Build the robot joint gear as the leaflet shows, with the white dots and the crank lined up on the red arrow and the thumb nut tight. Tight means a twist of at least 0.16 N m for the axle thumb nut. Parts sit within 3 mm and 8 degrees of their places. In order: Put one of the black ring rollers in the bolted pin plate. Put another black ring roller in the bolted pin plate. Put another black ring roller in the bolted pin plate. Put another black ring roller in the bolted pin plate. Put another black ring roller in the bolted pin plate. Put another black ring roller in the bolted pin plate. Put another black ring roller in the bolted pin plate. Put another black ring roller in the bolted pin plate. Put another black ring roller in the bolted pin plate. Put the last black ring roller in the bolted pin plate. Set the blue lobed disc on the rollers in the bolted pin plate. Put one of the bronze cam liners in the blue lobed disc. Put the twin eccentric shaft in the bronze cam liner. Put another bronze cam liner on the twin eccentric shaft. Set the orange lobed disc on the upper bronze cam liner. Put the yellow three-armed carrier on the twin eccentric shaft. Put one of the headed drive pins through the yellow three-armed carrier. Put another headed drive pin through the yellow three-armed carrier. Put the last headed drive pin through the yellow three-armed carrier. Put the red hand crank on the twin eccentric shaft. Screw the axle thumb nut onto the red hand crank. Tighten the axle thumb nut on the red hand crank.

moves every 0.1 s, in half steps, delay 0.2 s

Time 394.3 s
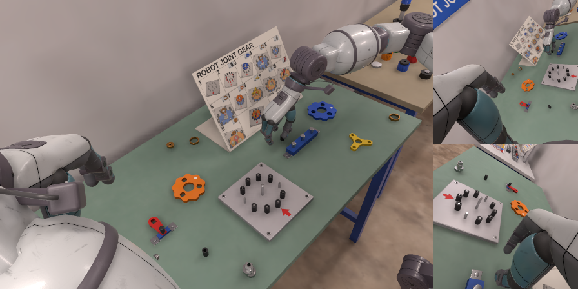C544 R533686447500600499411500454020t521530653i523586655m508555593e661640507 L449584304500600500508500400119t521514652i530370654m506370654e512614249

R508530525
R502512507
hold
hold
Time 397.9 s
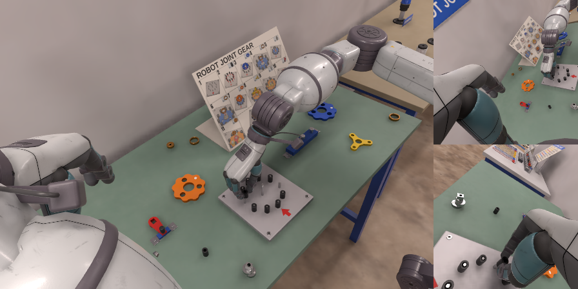C544 R500687388500600500416500446003t522540653i525571655m508555579e602635484 L449584304500600500508500400119t521514652i530370654m506370654e511615250

R496502499
R494504498
R495510496
R498520499
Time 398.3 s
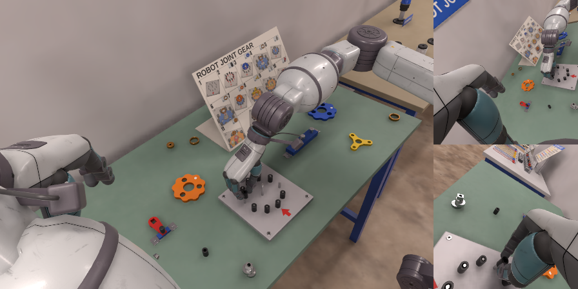C544 R499687388500600500416500446003t522540653i525571655m508555579e602635484 L449584304500600500508500400119t521514652i530370654m506370654e511615249

R500534500
R502542501
R500530500
hold
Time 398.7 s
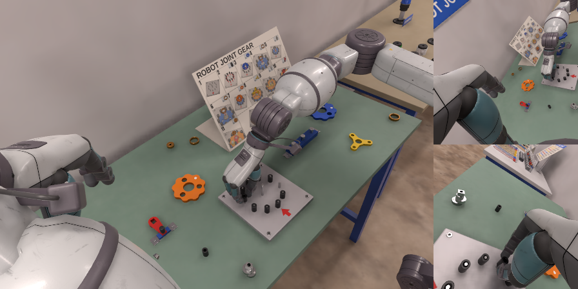C544 R499694388500600500416500446003t522540653i525571655m508555579e602639484 L449584304500600500508500400119t521514652i530370654m506370654e511615249

hold
hold
Rt502507499i501493498
R500504500500498500500t501502499i500498499
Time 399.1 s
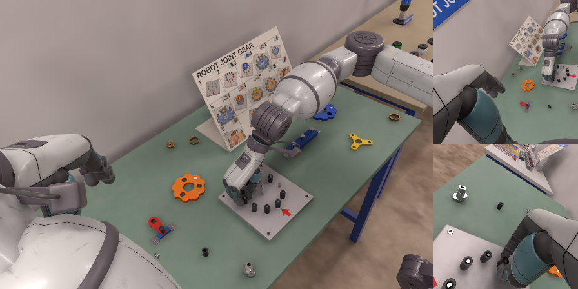C544 R499695388500600500416500446003t521539653i525570655m508555579e602640484 L449584304500600500508500400119t521514652i530370654m506370654e511615249

Rt500499500i500501500
R500502500500502500500
Ri500501500
Rt500499500i500501500
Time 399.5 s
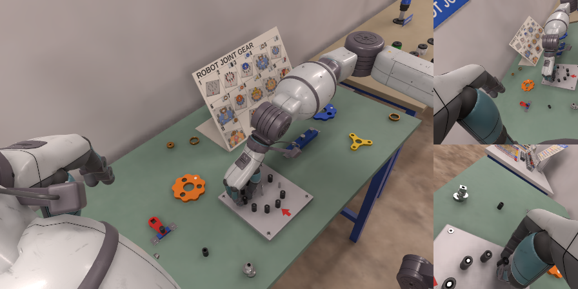C544 R499695388500600500416500446005t521538653i525572655m508555579e602640484 L449584304500600500508500400119t521514652i530370654m506370654e511615249

Rt500497500i500503500
R500496500t500493500i499509500m500500502e501488498
R498470496t500491500i498512500m500497505
R490444487i498511500m500499508
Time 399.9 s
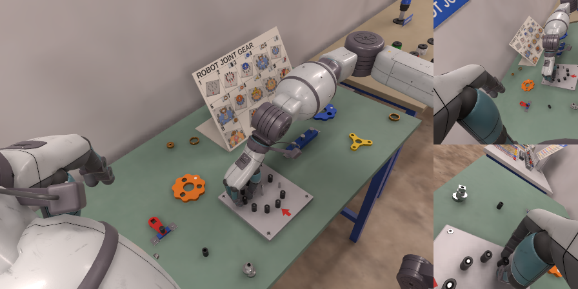C544 R499695388500600500416500446010t521535653i525575655m508555580e602639484 L449584304500600500508500400119t521514652i530370654m506370654e512614249

R466450456500502500500t500497500m500500505
R439470423500506500500m500500503e429476438
R422490400500508500500t501502500m500500503e410476414
R417504391500508500500e406486400
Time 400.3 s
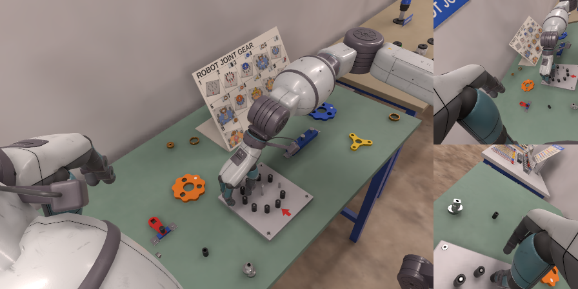C544 R493686379500600499415500448021t521528653i523586655m509554586e594634477 L450584304500600500508500400119t521514652i530370654m506370654e512614249

R415508390502508501500t500502500m500500503e412500397
R420512396500508503500m500500503e420502396
R441528421500508503500
R462536452m500501503
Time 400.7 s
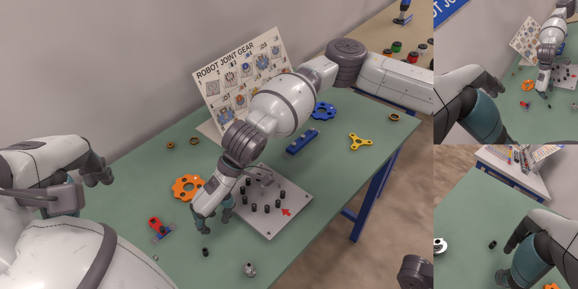C544 R476687357502600500412501453019t521530653i523586655m509553590e575633455 L449585304500600500508500400119t521514652i530370654m506370654e512615249

R484528479
R494510495
hold
hold
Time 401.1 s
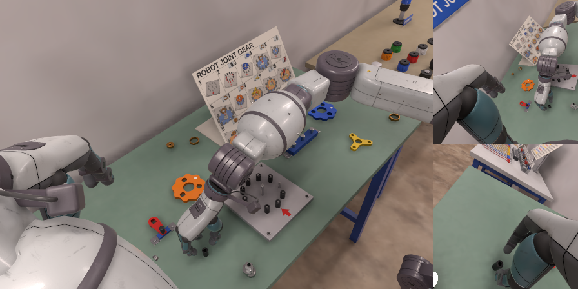C544 R470692350501600500411501455019t521531653i523586655m509554593e571635448 L449585304500600500508500400119t521514652i530370654m506370654e512614249

R503512500t500501500i500496499
R503526500502500501500t500504500i500493499
R503532500
R502526501t500504500
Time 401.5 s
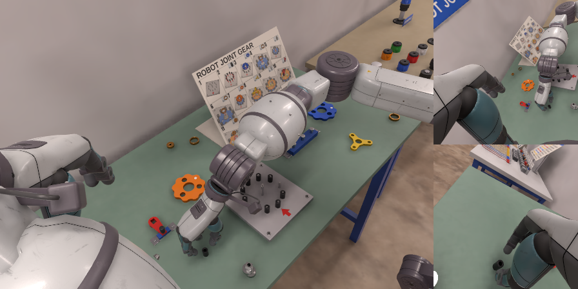C544 R471694350500600500411500455016t521532653i523583655m509554593e571636449 L449584304500600500508500400119t521514652i530370654m506370654e512614249

R500516500t500504500i500497500
R500506500i500497500
Rt500504500i500497500
Rt500504500i501497500
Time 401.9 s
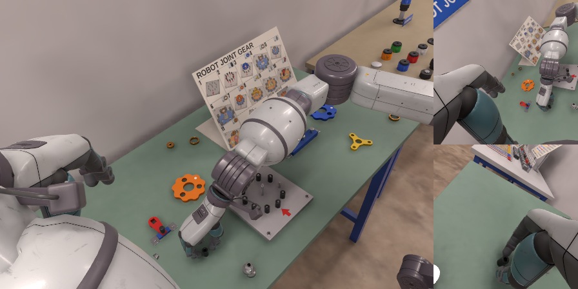C544 R471698350500600500411500455009t522537653i523578655m509554593e571639449 L449584304500600500508500400119t521514652i530370654m506370654e512614249

Rt500504500i501497500
R502496501t500504500i501497500e502490501
R509476508500502500500t500504500i500497500e508478509
R524456521500504500500t499500500i499500500e519470527
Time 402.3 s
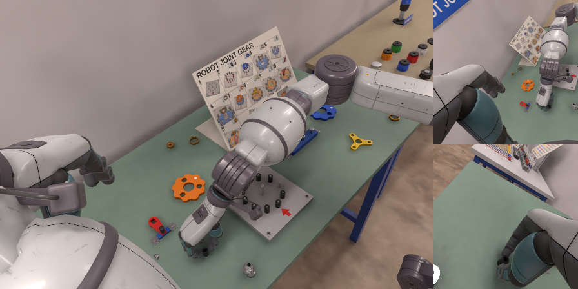C544 R471698350500600500411500455004t522541653i524575655m509554593e571638449 L449584304500600500508500400119t521514652i530370654m506370654e512614249

R554454545500510500500t500503499i500497499m500500499e539466553
R579464571500518500500t501506498i501493498m500499496e559466579
R591468584498520499500t501509497i501492497e575470591
R595470585498520499500t501508498m500500496e580472588
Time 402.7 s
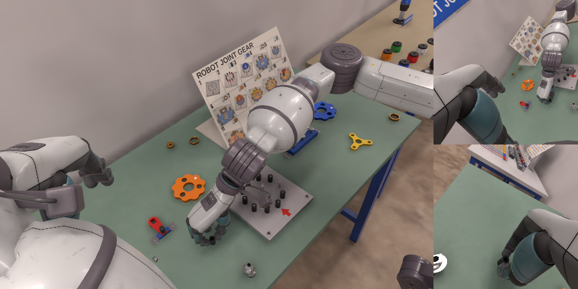C544 R481689359499600500408499461002t522542653i524574655m509554592e578631459 L449584303500600500508500400119t521514652i530370654m506370654e512614249

R594468584500520500500i501492498m500500496e582470579
R595470583501522498500m500500496e586470575
R597472584501520496500m500500496e588474569
R595470585501520496500e595478570
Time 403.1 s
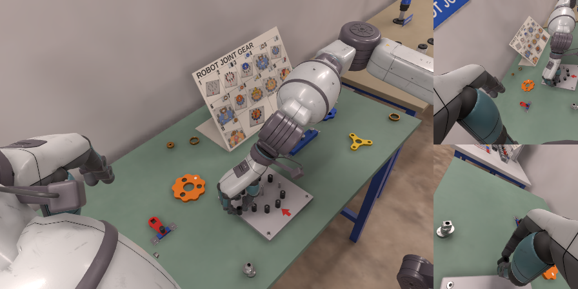C544 R501683377498600500403498476001t522543653i524574654m509554586e596625477 L449585304500600500508500400119t521514652i530370654m506370654e512614249

R594472584500522497500t500508498m500500496e596478560
R589482580500524497500e592482552
R572508563500516497500m500500496
R549536544501508496500
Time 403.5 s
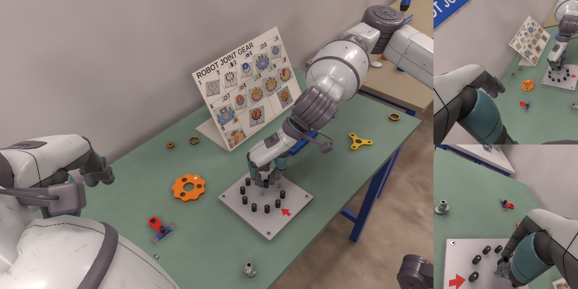C544 R520677394498600500400498492001t521542653i524574655m509554582e617622491 L449584304500600500508500400119t521514652i530370654m506370654e512614249

R526552525t501508498m500501498
R508548509
R502530501
hold
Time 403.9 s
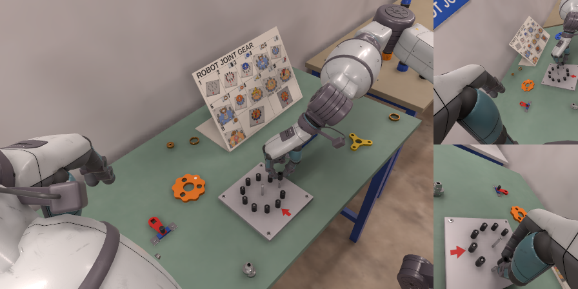C544 R527686401500600500400500495001t521543653i524574655m509555579e624627496 L449585304500600500508500400119t521514652i530370654m506370654e512614249

hold
R500500500
hold
hold
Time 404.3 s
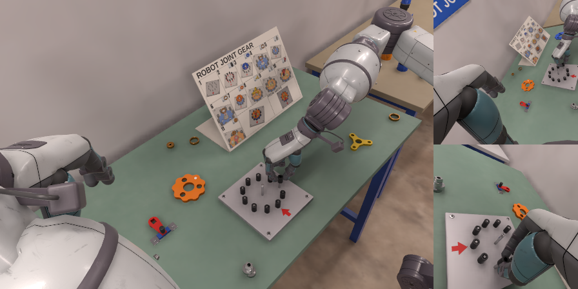C544 R527687401500600500400500495001t521543653i524574655m509555579e624628496 L449584304500600500508500400119t521514652i530370654m506370654e512614249

hold
R500500500
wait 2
R498506499
R498516499
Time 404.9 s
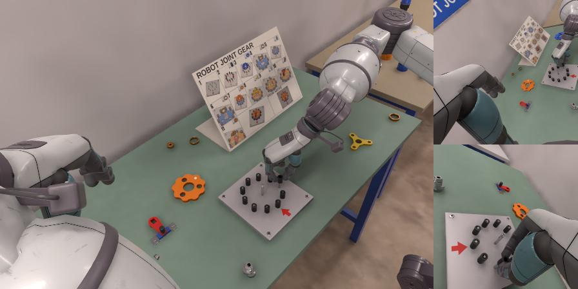C544 R527687401500600500400500495001t521543653i524574655m509555579e623628496 L449584304500600500508500400119t521514652i530370654m506370654e512614249

R500532500e499510502
R502540501
R500528500
R500512500
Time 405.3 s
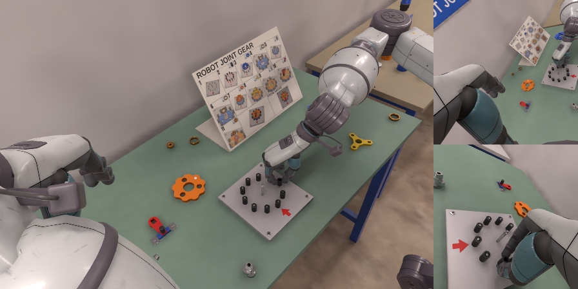C544 R527693401500600500400500495001t521542653i524574655m509555579e623630496 L449585304500600500508500400119t521514652i530370654m506370654e512614249

hold
hold
hold
hold
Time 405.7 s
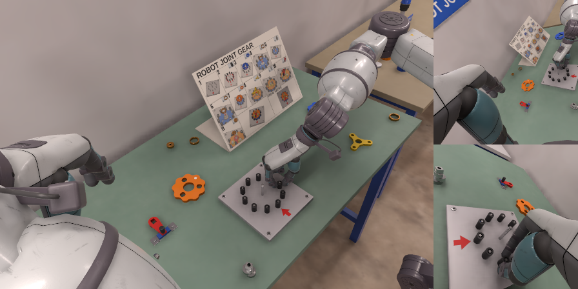C544 R527695401500600500400500495001t521542653i524573655m509555579e623631496 L449584304500600500508500400119t521514652i530370654m506370654e512614249

Rt501504499i501496499
R500500500500498500500t499500500i500499500
Rt500499500i500501500
R500500500500502500500
Rt500499500i500501500
Rt500499500i499501500
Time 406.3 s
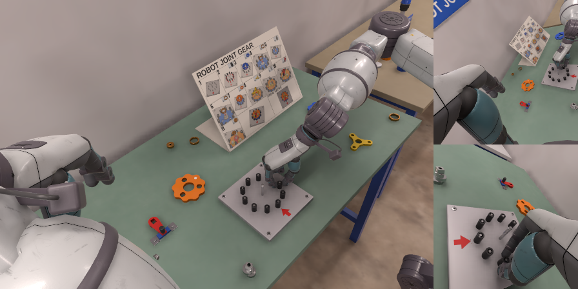C544 R527694401500600500400500494004t521541653i524575655m509555579e623631496 L449584304500600500508500400119t521514652i530370654m506370654e512614249

Rt500495500i499505500m500500501
R500496500t501494500i499507500m500498504
R500472500m500499509
R500444500i500503500m500499507
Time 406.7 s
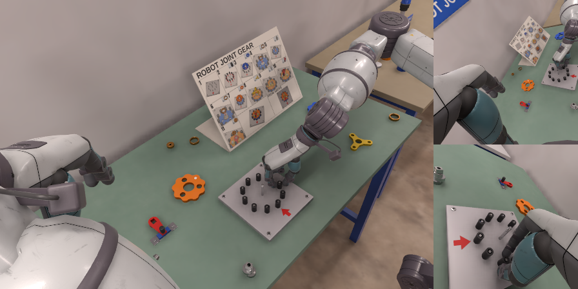C544 R527694401500600500400500495008t520538653i523578655m509555580e623631496 L449584304500600500508500400119t521514652i530370654m506370654e512614249

R498430499m500500503e507458498
R500434500m500500503e508458496
R500458500m500499504
R500484500500500500500m500500503
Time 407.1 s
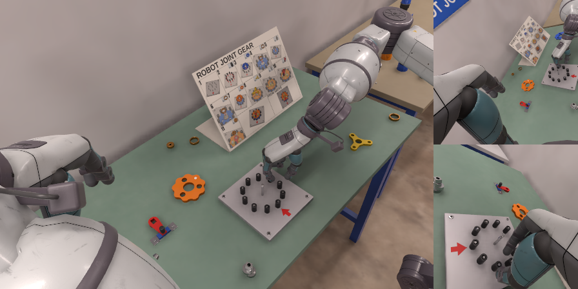C544 R527683401500600500400500495013t521534653i523582655m509553587e624624495 L449584304500600500508500400119t521514652i530370654m506370654e512614249

Rm500500503
Rm500501502
hold
Rt500495501i499507501
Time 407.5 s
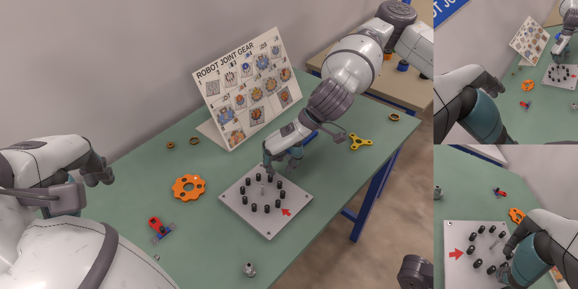C544 R527680401500600500400500495013t521534653i523582655m509553591e624623495 L449585304500600500508500400119t521514652i530370654m506370654e512614249

Rt500481503i498522503
Rt500467502i498533501m500501501
Rt501464499i500533498
Rt500470496i500526495
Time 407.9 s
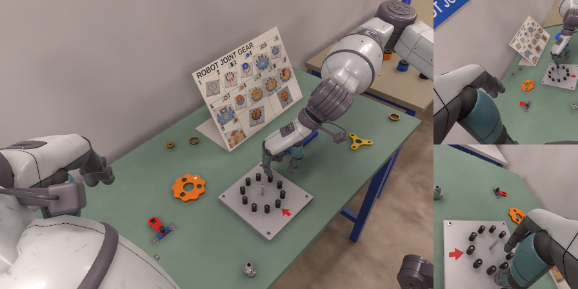C544 R527680401500600500400500495042t521517656i521604658m509554592e624623495 L449584304500600500508500400119t521514652i530370654m506370654e512614249

Rt500482496
hold
hold
hold
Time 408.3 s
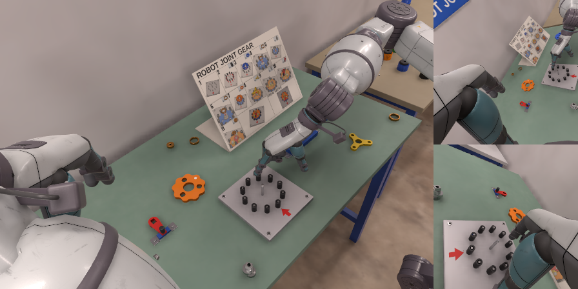C544 R527680401500600500400500495084t521487652i521629653m509554593e624623495 L449584304500600500508500400119t521514652i530370654m506370654e512614249

R510486516t500502501i500499501
R523476538500502500500t500501500
R543486570500504500500t500505501i500495501m500500498e581502531
R558506596500504500500t500502501i500499501m499500500e615518544
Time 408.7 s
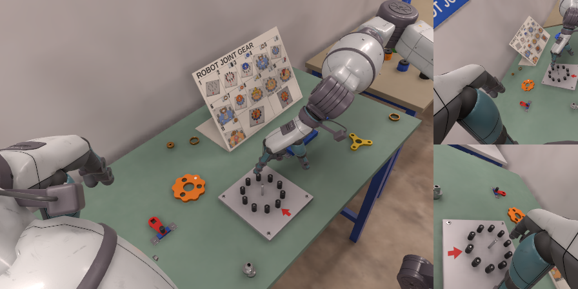C544 R529677404500600500400500496084t521487652i521628653m509554593e629622497 L449585304500600500508500400119t521514652i530370654m506370654e512614249

R566516611500506500500t500502501i500501500e633526544
R568518612500506500500i500503499m500500501e635530535
R568518612498506499500e638528525
R566518611498506499500e633530515
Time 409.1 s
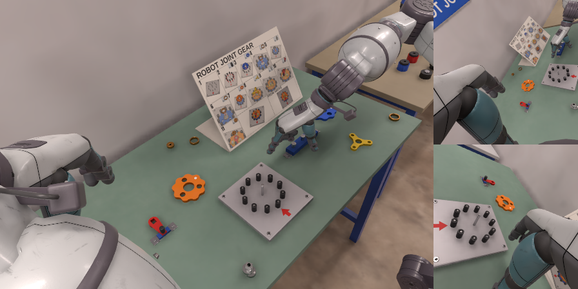C544 R542679426499600500400499500080t522490653i521626654m508554593e655627505 L449584304500600500508500400119t521514652i530370654m506370654e512614249

R566520611500506500500e633532507
R566520611501506498500e626530499
R568518612500506500500e626528491
R568518612500506500500e621524484
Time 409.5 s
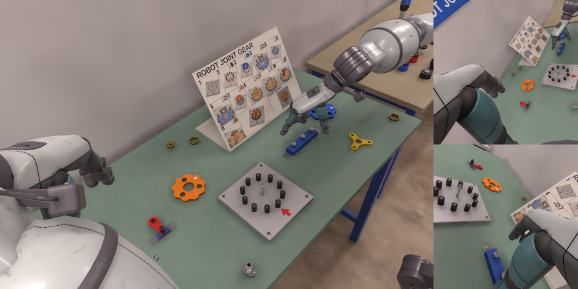C544 R556684450499600500400499504080t522490653i521626654m509554593e683634507 L449585304500600500508500400119t521514652i530370654m506370654e512614249

R568518612500506500500
R566518611501506498500
R565518609501506498500
R562522604500506500500
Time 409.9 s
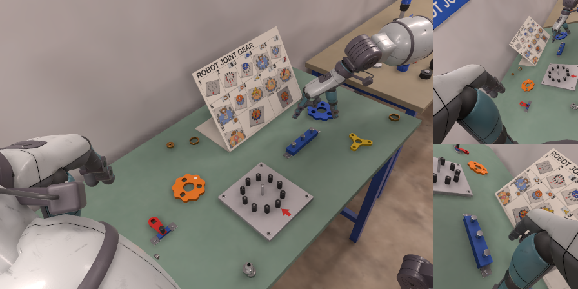C544 R570687474498600500400498508080t522490653i521626654m509554593e708640503 L449584304500600500508500400119t521514652i530370654m506370654e512614249

R547532578500506500500
R528540547
R512528520
hold
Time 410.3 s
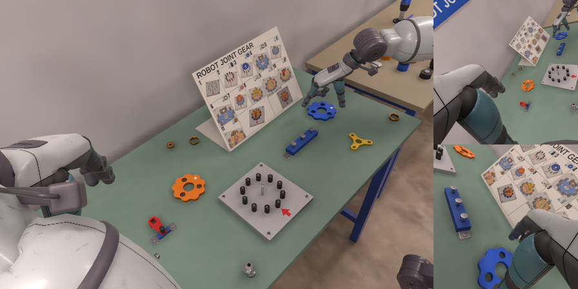C544 R580694490499600500401499512080t521490653i521626654m509554593e721643498 L450584304500600500508500400119t521514652i530370654m506370654e512614249

hold
hold
hold
R500502500
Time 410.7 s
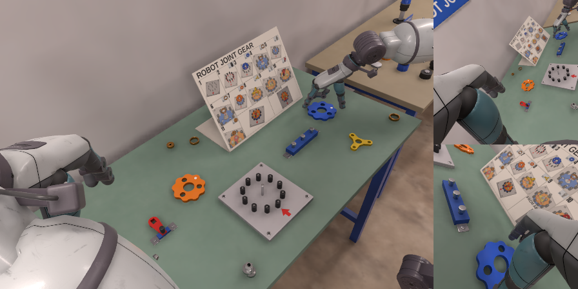C544 R581695491499600500401499512080t521490653i521626654m509554593e722644498 L449584304500600500508500400119t521514652i530370654m506370654e512614249

hold
hold
R501500498
hold
hold
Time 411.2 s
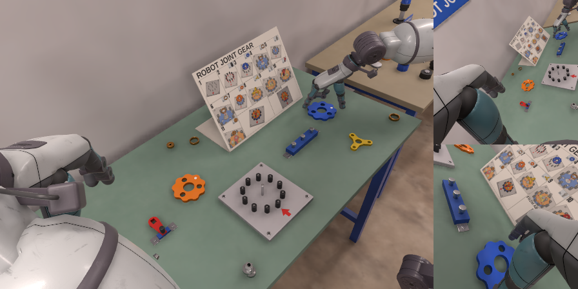C544 R581695491499600500401499512080t521490653i521626654m509554593e722644498 L449584304500600500508500400119t521514652i530370654m506370654e512614249

hold
R500520503
R499536504498502499500
R500530503
hold
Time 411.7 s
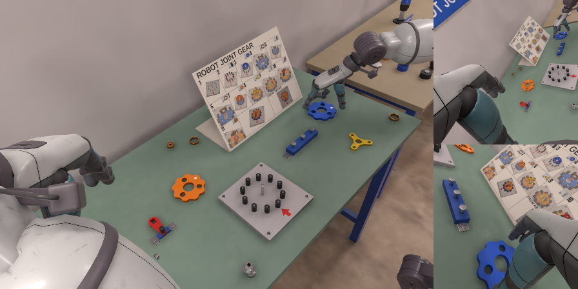C544 R581698491499600500401499512080t521490653i521626654m509554593e722644498 L449584304500600500508500400119t521514652i530370654m506370654e512614249

R500502500
hold
Rt500502500i500495501
Rt500506501i500492501
